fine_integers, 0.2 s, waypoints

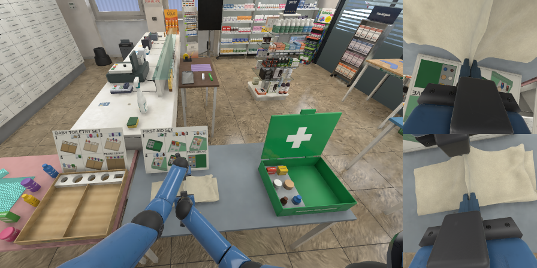R 533 51 856, 64 5 -77, 8 -100 0, 4. L 664 60 856, 34 2 -94, -7 100 0, 6. Base. Camera 113 -6 1708, 73 -6 -68, -8 -100 0
53291,5128,85645,-29282,-1114,-10615,430,66376,6021,85582,-990,27973,115,627,0,0,0

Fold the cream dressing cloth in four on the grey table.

53134,3134,92645,-30166,-3230,-8770,549,66376,6021,92582,-2864,29523,-990,572,-28,38,1
